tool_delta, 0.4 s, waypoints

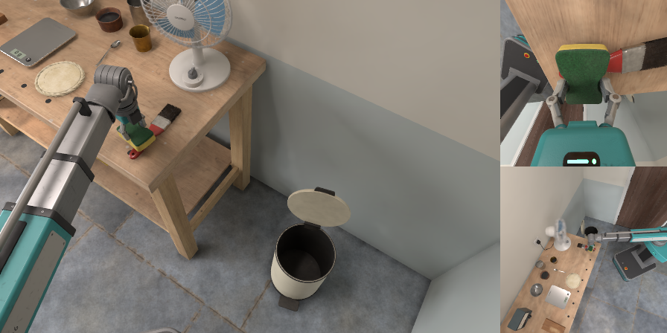R -317 819 622, 0 100 0, 63 0 77, 49. Camera 1769, 1 85 52, 100 -1 0

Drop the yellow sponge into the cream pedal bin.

R396546500500500527499
